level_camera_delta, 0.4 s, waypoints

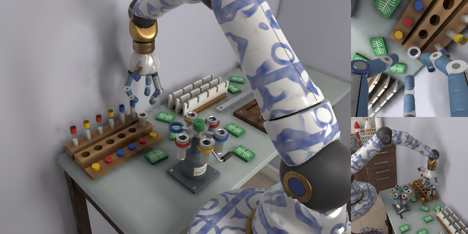R -67 504 801, 1 100 0, -78 1 63, 40, tips 0 -28 147, 24 14 147, -24 14 146. Base. Camera 653, 3 58 81, 100 -5 0

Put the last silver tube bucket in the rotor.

R492518508501499501501t500500500i501501500m500500501 B500500500
